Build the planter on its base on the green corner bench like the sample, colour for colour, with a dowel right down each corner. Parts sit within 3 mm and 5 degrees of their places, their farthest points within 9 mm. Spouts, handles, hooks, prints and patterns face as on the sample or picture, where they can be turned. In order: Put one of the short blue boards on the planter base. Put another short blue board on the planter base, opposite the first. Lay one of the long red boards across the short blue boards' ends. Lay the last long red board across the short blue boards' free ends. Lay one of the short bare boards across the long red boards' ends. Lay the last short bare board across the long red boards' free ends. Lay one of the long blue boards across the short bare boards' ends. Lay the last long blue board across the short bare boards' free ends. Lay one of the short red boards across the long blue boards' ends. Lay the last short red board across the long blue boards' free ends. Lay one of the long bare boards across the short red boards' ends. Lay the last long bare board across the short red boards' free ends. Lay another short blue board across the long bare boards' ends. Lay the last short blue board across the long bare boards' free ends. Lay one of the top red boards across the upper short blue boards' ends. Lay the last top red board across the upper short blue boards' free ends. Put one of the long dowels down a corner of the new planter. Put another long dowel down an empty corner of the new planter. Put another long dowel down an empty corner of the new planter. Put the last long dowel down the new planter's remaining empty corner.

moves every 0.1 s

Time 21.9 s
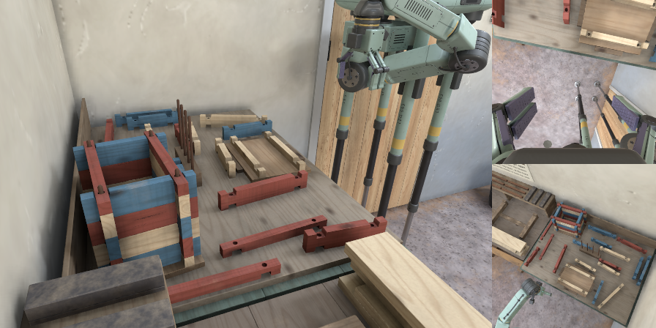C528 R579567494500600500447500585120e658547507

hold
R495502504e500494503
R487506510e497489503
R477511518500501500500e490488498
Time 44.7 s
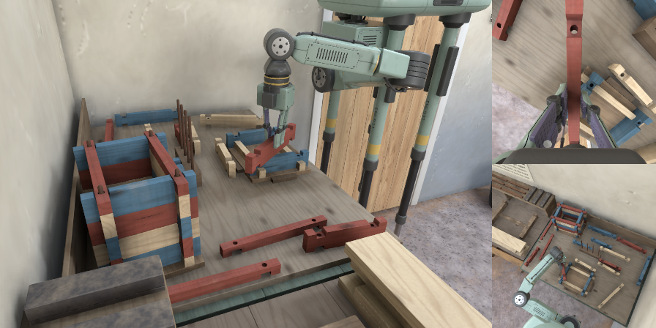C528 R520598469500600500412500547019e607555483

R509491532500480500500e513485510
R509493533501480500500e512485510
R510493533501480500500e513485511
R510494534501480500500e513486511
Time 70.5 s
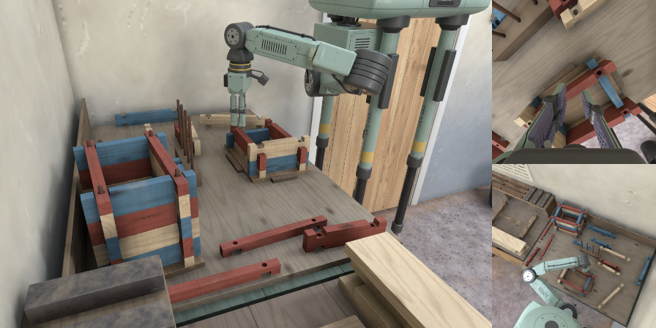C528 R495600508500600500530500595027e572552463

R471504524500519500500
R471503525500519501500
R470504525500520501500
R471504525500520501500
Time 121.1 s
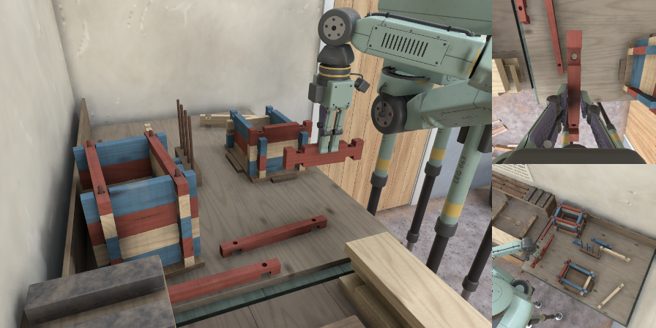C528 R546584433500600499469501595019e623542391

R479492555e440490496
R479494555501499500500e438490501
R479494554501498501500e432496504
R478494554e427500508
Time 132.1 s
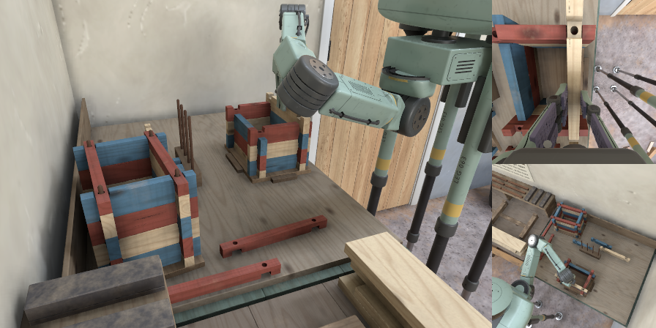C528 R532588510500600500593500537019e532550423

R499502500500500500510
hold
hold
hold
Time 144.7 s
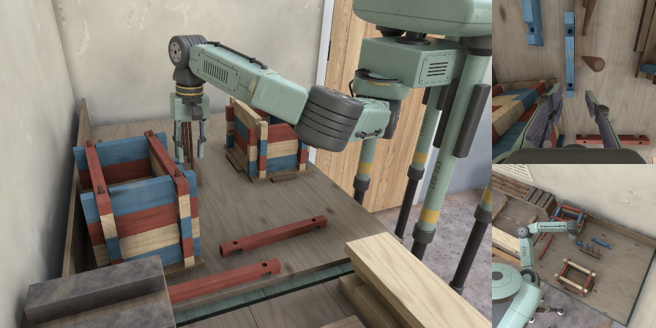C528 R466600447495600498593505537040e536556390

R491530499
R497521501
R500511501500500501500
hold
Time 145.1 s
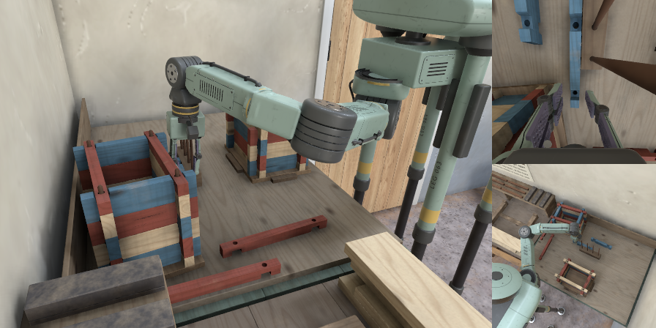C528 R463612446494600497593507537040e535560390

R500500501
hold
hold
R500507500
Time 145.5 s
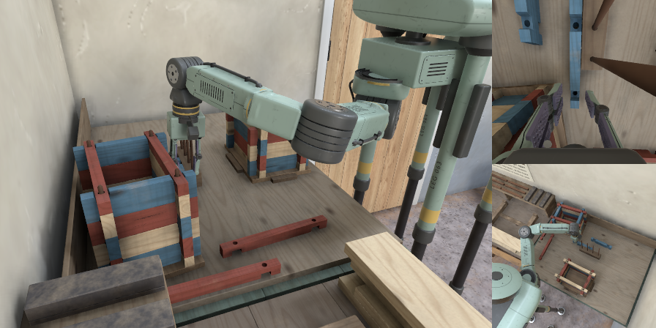C528 R463612447494600497593507537040e535561390

R500515500
R499521500
R499521500
R500516500
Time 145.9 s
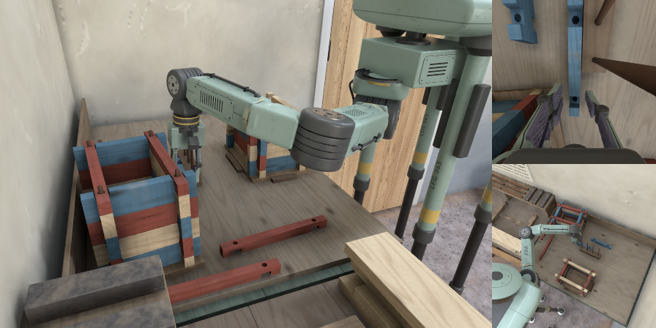C528 R463619447494600497593507537040e535565389

R501512500500500500470
R500506500
hold
hold
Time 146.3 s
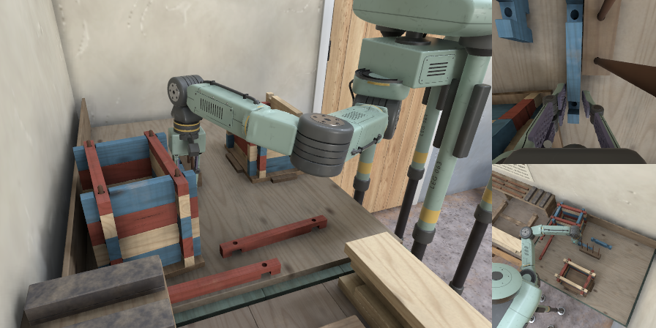C528 R463622447494600497593507537024e535567389

R500500500
hold
hold
R500489500e501491501
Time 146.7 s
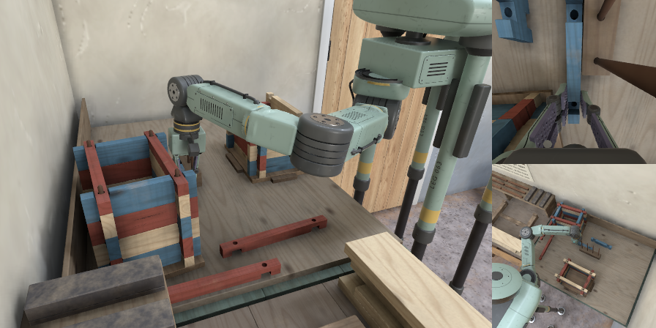C528 R463622447494600497593507537020e535567389

R500476500e501486502
R500460500e502480503
R500451500e502476505
R500444500e501473507
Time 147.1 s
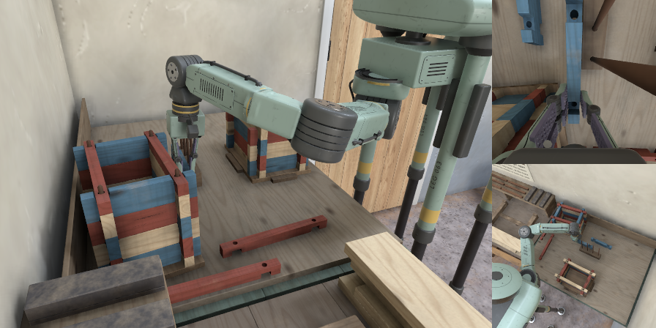C528 R463608446493600497593507537020e535559390

R500443500e500473509
R500443500e500473510
R500445500500501500500e500474511
R501445501500503500500e499475513
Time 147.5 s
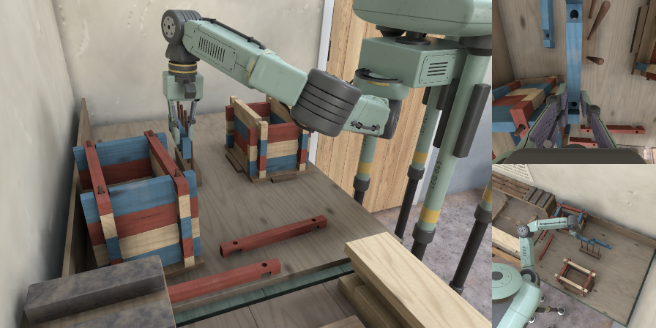C528 R463585446494600497593507536020e535548394

R502446504500507500500e498476514
R503453509500512499500e496481514
R505462513500516499500e494485513
R508470519500519499500e493489513
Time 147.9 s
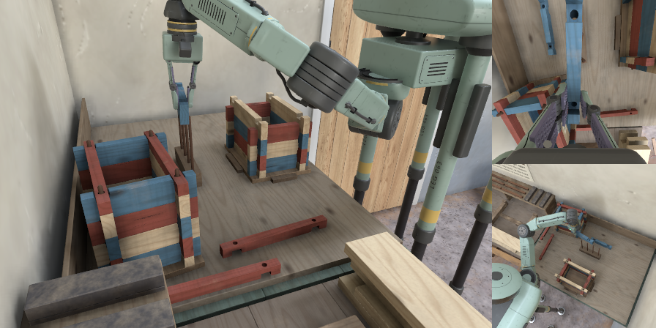C528 R464565450494600499598506521020e534540400

R511475525500519499500
R513482531500519499500
R515488533500519499500
R516494535500520499500
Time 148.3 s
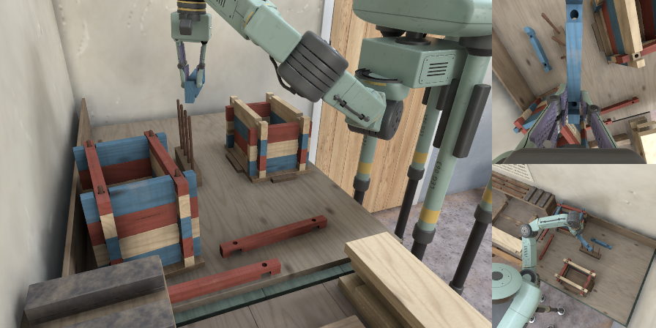C528 R469557461495600500600505494020e530537405

R516497536500520499500e489498512
R516501536500519499500e489499512
R516503537501519499500e488500513
R516505536501519499500
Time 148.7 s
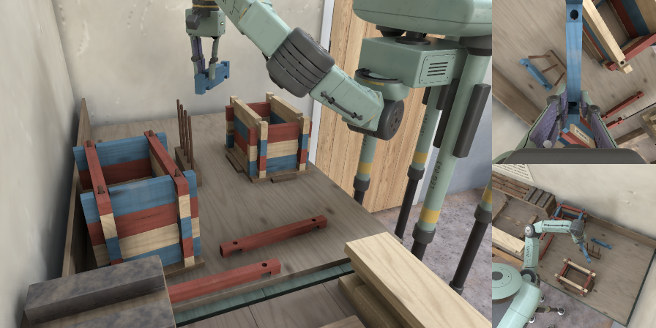C528 R475556475496600500595504470020e525536410

R515506535500519499500
R515507536500520499500
R515508535500519499500
R515509534500519499500e486502518
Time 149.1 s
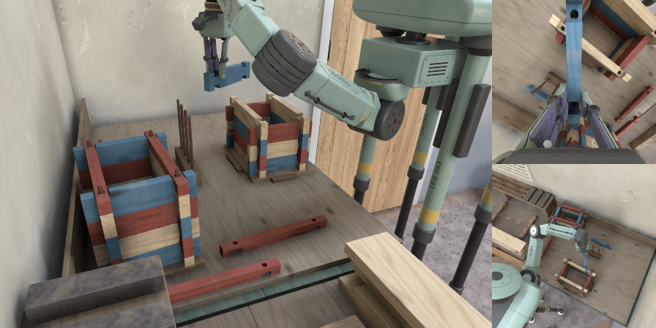C528 R482559491498600501581502442020e518538417

R516509535500519499500
R516509535500519499500
R515509535500519499500
R515510534500519499500
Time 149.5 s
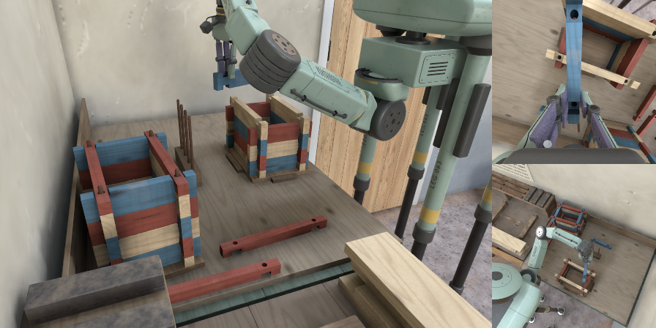C528 R488563505499600501563501422020e512540426

R515512534500519500500e488504524
R515514533500518500500e489503524
R513514530500515500500
R510515523500510500500
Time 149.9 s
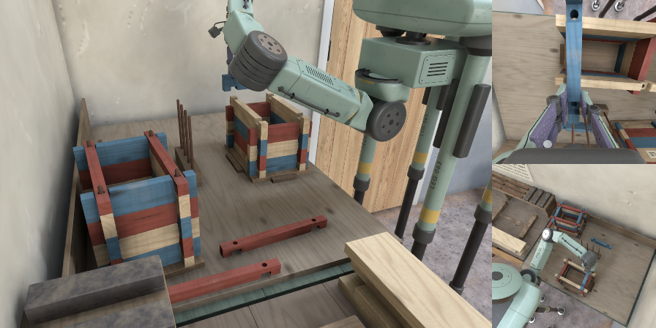C528 R494569519500600500541500409020e507541436

R506514514500505500500
R503509506
hold
hold
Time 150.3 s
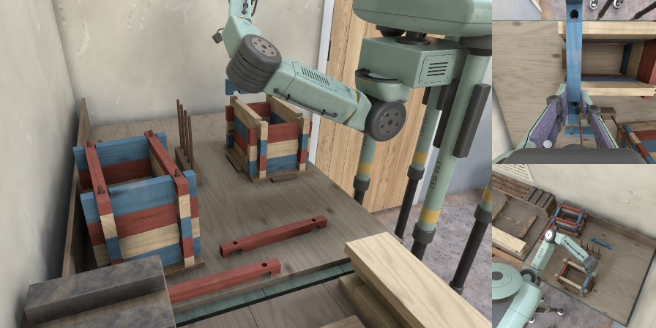C528 R496573523500600500537500407020e505543439

hold
R500505500
R500511499501500500500
R500515499
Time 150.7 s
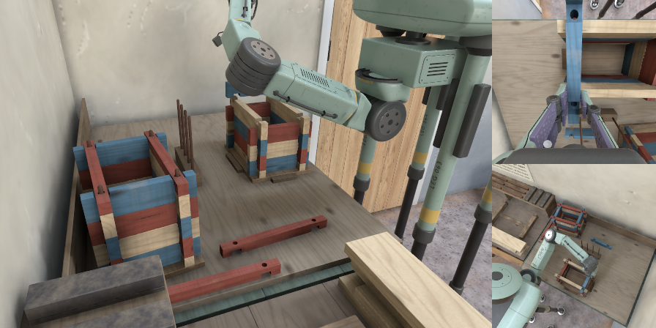C528 R496576523499600501537501407020e505545438

R500516499e499507494
R500515500e499505496
R500513500e499505497
R500509500
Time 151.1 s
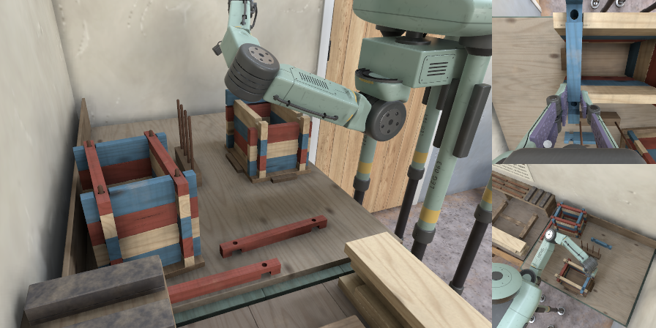C528 R496582523500600501537501407020e504547436

R500507500
hold
hold
R500501500500500499510
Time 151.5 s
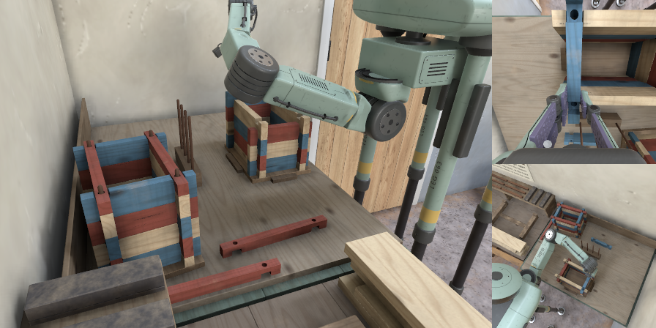C528 R496583523499600501537501407020e504548436

hold
hold
hold
R500498500500500500508
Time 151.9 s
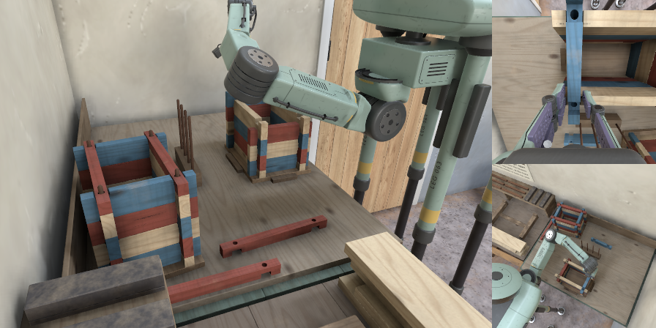C528 R496583523500600501537501407031e504548436

R500488500
R497477499500499500500
R484475491500494501500e506487497
R469480482500488500500e507490491
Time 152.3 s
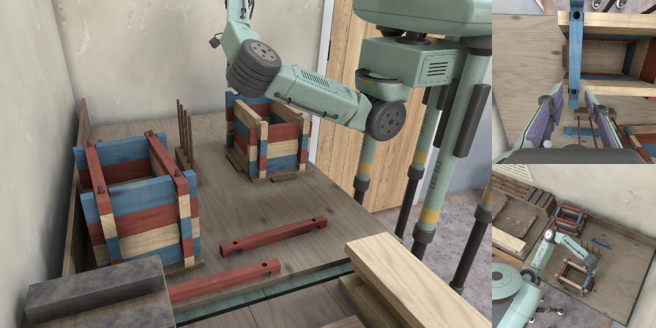C528 R492575520499600501542501409038e505545436

R460487477500482500500e507494489
R459493476500480500500e505497490
R461496478500480500500e504497493
R461497478500480500500e504497494
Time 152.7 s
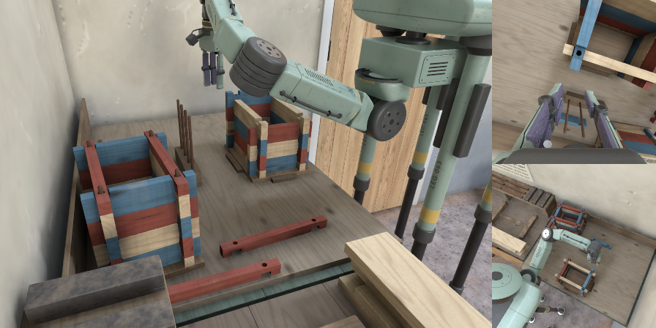C528 R475572511500600501565501424038e507543432

R461499478499480501500e503497497
R460499477499480501500e502498498
R460499477500479501500e500498501
R461500478500479500500e499499503
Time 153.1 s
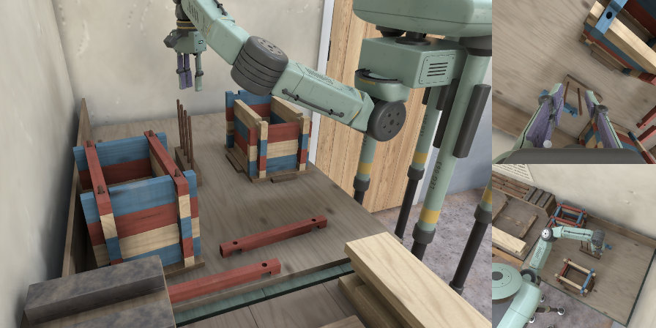C528 R459571501500600501584501446038e508543432

R461503478500479500500e498500505
R461506478499480500500e497502506
R462511478499480501500e496505506
R464515480500480501500e494507506
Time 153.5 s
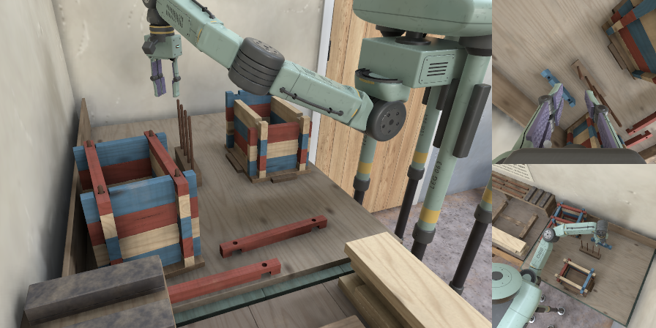C528 R443574492500600500596500473038e506544434

R466521481500480501500e494510505
R468527483500480501500e492512505
R473533485499480501500e493515502
R477536487500480500500e494517500
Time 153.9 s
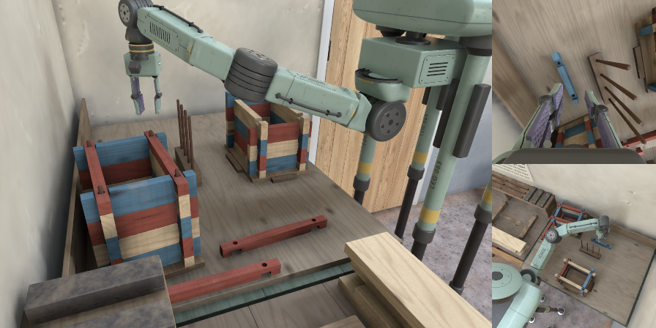C528 R431586485500600500600500501038e503549436

R483540490500480500500e494519497
R487542493500480500500e496518495
R491542496500481501500
R494542497500483501500
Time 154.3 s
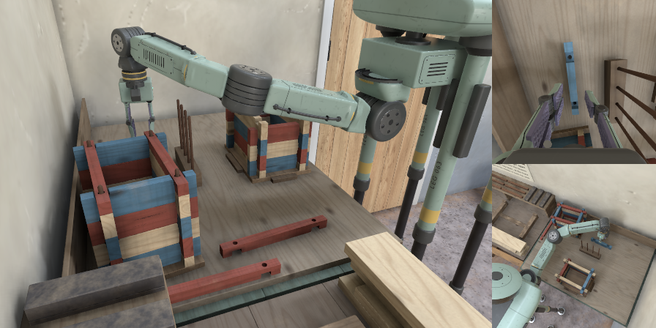C528 R426603482500600500596500529038e501556435

R497534498500489500500
R499524499
R500512500500499500500
R500504500
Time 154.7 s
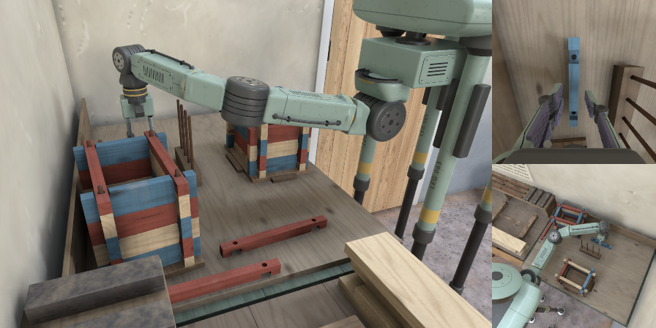C528 R425612482500600500593500536038e501562433

hold
hold
R500507500
R500515499
R500521499e500508496
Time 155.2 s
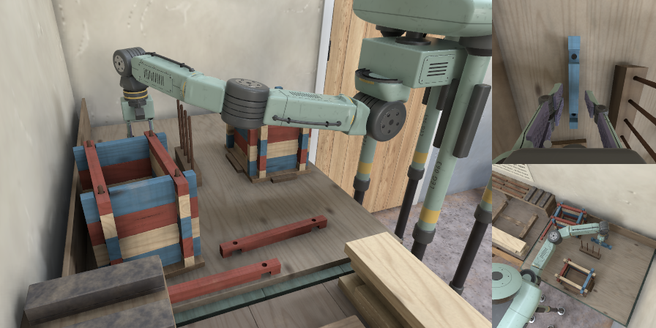C528 R425614482500600500594500535038e501564433

R500521500e501506496
R500517500e501505497
R500512500500500501472e500506497
R500506500
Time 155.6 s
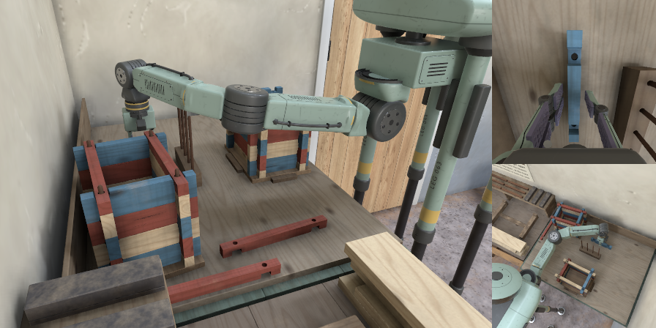C528 R425621482500600500594500535038e501566431

R500502500
hold
hold
hold
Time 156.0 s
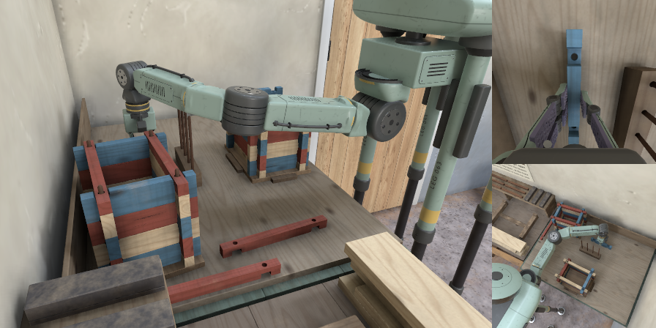C528 R425622482500600500594500535020e501566431

hold
hold
R500488500
R500474500
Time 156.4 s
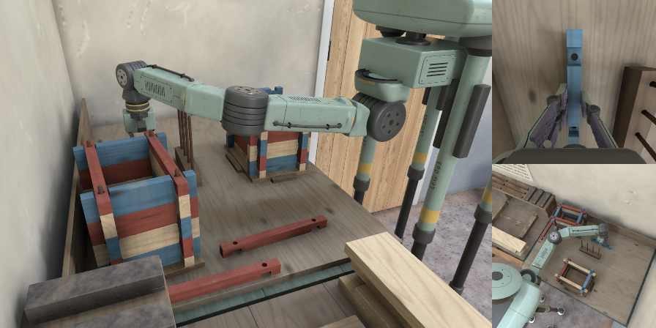C528 R425621481500600500593500535019e501566431

R501457500500501500500
R501448500500503500500e502474509
R503443500500509500500e502471511
R506443501500515500500e504473510
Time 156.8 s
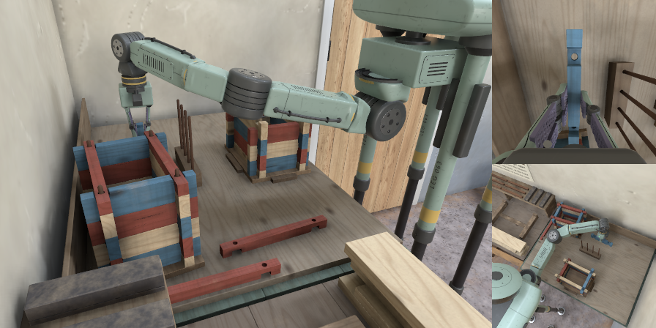C528 R426601481500600500595500530019e502556434

R510446500500518500500e506475507
R515446500500520500500e508474504
R522450500500520500500e509476498
R529454500500520499500e512478492
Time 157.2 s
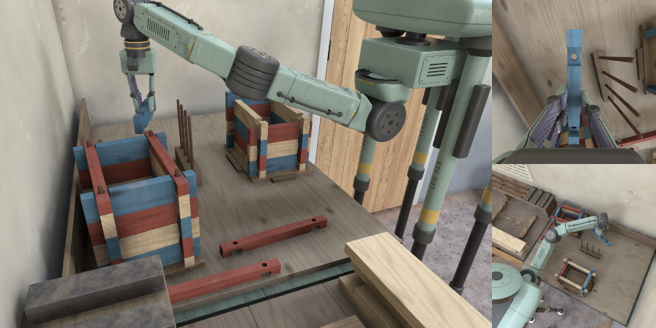C528 R432579482499600501600501503019e505546435

R536461499500520499500e515481484
R543468499500520499500e517485478
R548477499500520500500e518490472
R552485499500520499500e518494470
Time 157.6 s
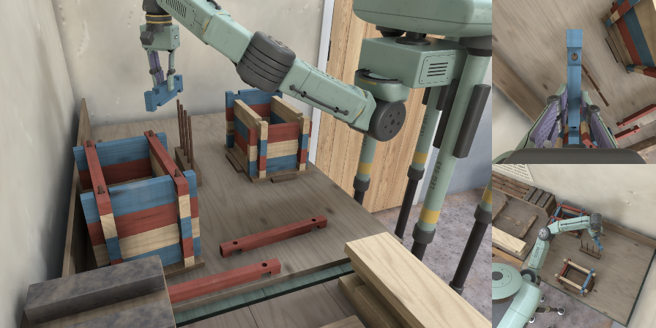C528 R449565481499600501597501475019e512540427

R556493499500520499500e518499469
R556498499500520499500e517503471
R556502499500521499500e516506472
R555503500500520498500e514507476
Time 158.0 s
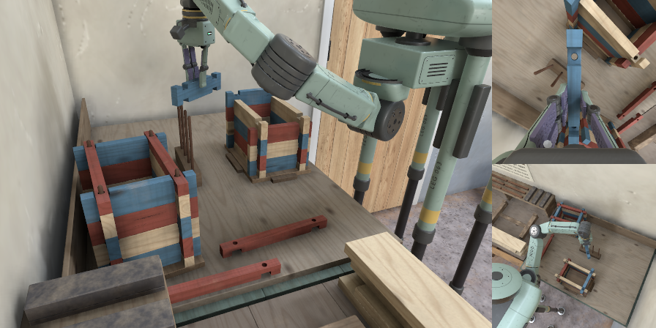C528 R471563481499600500585501448019e520540414

R557504500500520498500e513508477
R555504499500520499500e513507480
R555504499500520499500e520497480
R556506500500521499500e520497482
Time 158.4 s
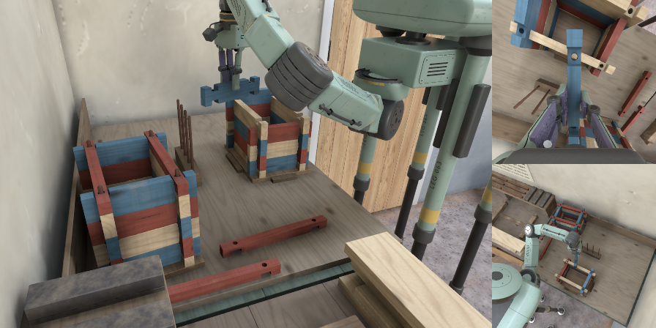C528 R491564481499600500569501428019e526541405

R556506500500520498500e514503485
R556508500500520498500e508510486
R551510499500517498500e505511489
R544512499500513499500e503510491
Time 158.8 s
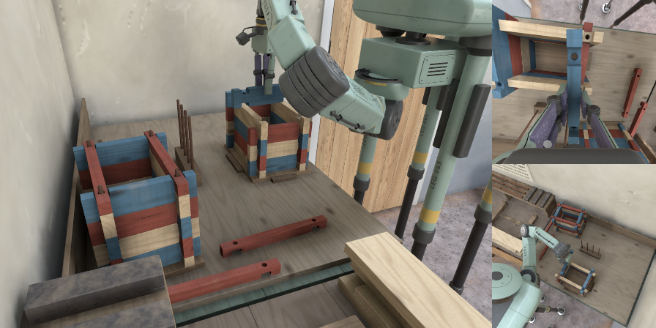C528 R516567481499600500544500410019e531543400

R533514500501508499500e502510493
R521514501501504499500e502507494
R509510501
R503504500500500499500
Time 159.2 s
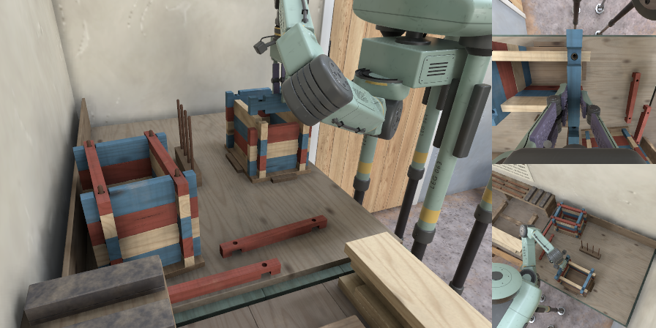C528 R526573481500600500537500407019e532546398

hold
hold
R500505500
R500511500
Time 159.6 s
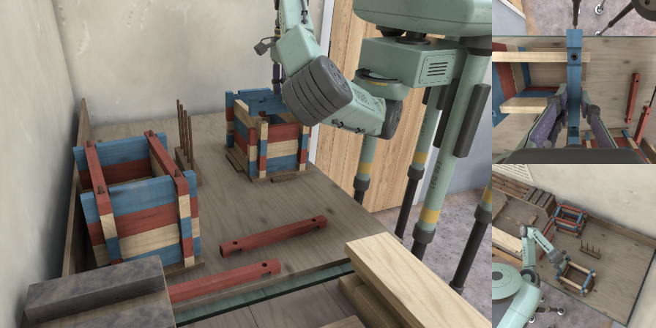C528 R526573481500600500537500407019e532546397

R499515499
R499515499
R500514500e504503495
R500513500e508497496
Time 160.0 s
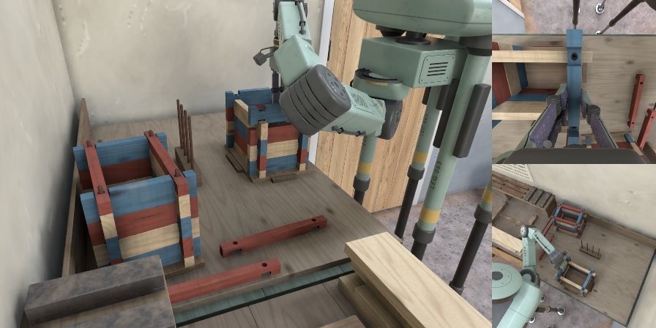C528 R526580481501600500537500407019e532549396

R500509500e510494495
R500507500e509494496
Re506495498
hold
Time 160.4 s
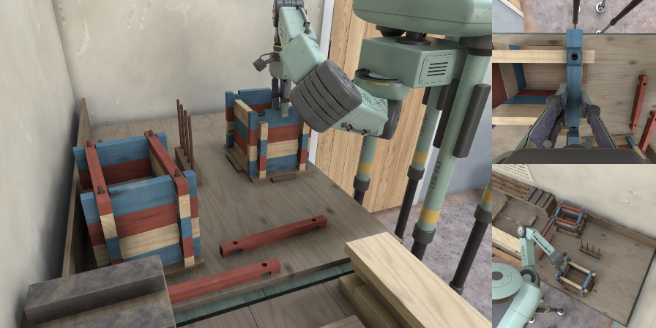C528 R526582481500600500537500407019e535547395

hold
R500501500500500499511
hold
hold
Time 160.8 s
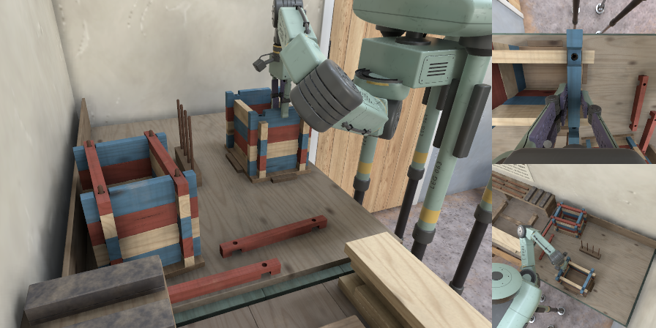C528 R526583481501600500537500407025e535547395

hold
R500498500500500500507
R500488500
R500478497
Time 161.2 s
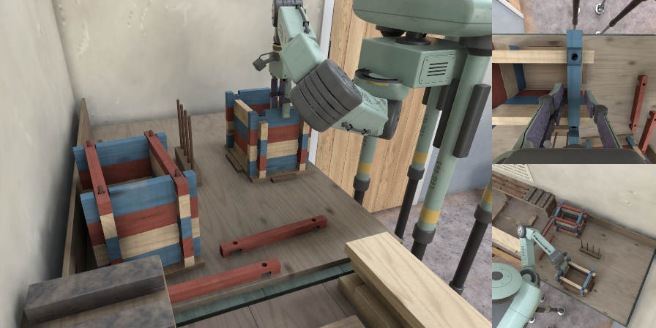C528 R526581481501600500537500407038e535546395

R499475483
R497481466500499500500e530503479
R495496453e553503468
R495510448500499501500e567502468
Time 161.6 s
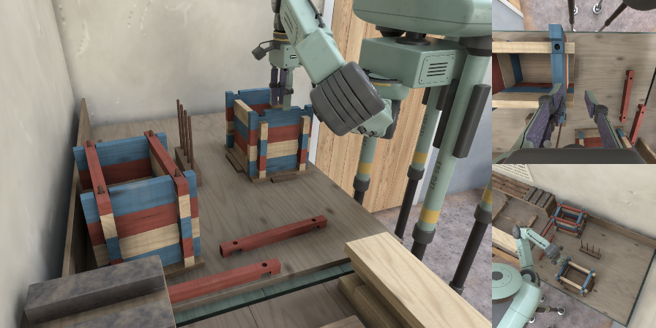C528 R525574469501600501538500407038e546547388

R495520447499499501500e572504471
R495522448499499500500e564508479
R495525448499499500500e563508485
R495525449e560505492
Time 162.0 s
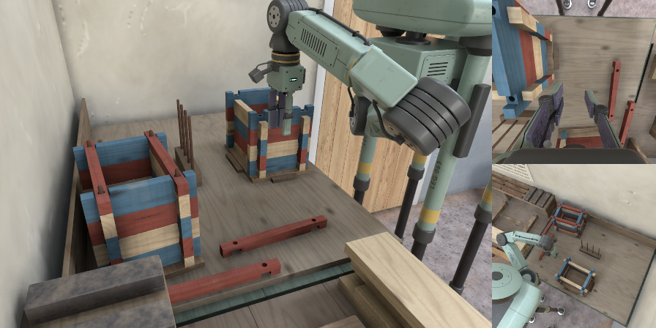C528 R523583447501600501539500408038e574550379

R495526450499499500500e555503496
R495527449499498500500e547507498
R495529451e536515497
R495531452499499501500e534509501
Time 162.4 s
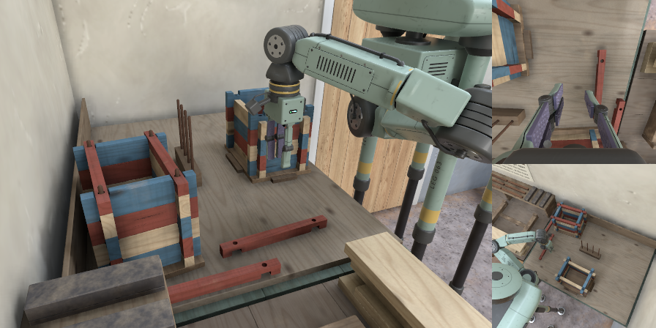C528 R522594427501600501541500409038e594554377

R495532454499499501500e529511501
R496534457e522518499
R496535464499499501500e513523497
R496534473e509521497
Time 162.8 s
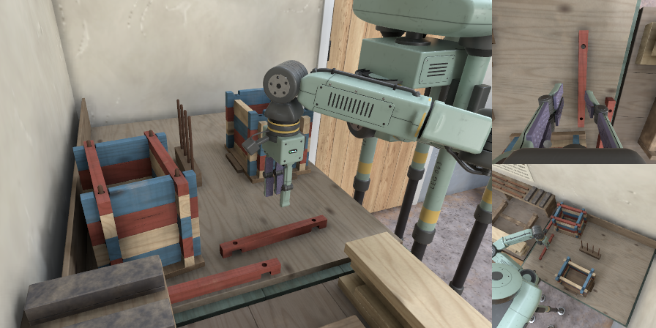C528 R520608409501600501542500409038e603560377

R497529483e505516498
R498522492
R499512498
hold
